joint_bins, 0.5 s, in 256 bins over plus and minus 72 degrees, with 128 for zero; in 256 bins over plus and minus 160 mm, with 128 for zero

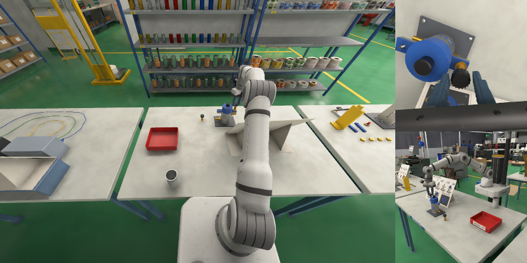R joints 10 56 53 0 72 143, 764 -126 1037, 0 1 -100, 45 -89 0, 35. Torso joints 575. Base. Head 0 49. Camera 2 150 1604, 66 0 -75, 0 -100 0

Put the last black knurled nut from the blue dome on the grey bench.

128 128 127 128 129 88 0 128 128 128 128 128 128
